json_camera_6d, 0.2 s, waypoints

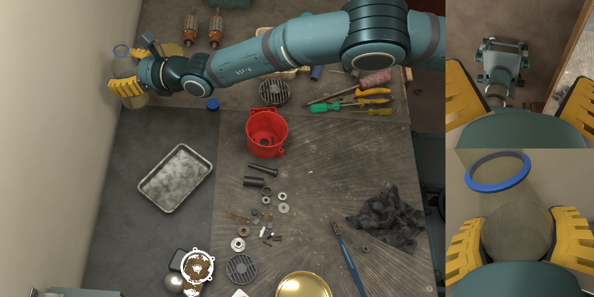R -215 -165 954, -89 -11 45, 34 -82 46, 58. L 647 300 537, -1 49 87, -100 -6 3, 87. Camera 921, 0 -49 -87
{"right": {"position": [-0.215, -0.165, 0.954], "rotation": [-0.316, -0.560, -0.766, 0.338, -0.821, 0.461], "gripper": 0.058}, "left": {"position": [0.647, 0.300, 0.537], "rotation": [-0.066, 0.871, -0.487, -0.998, -0.060, 0.028], "gripper": 0.087}}

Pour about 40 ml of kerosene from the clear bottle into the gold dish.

{"right": {"position": [-0.215, -0.166, 0.954], "rotation": [-0.316, -0.561, -0.765, 0.338, -0.820, 0.462], "gripper": 0.051}, "left": {"position": [0.647, 0.300, 0.536], "rotation": [-0.066, 0.871, -0.487, -0.998, -0.060, 0.028], "gripper": 0.087}}
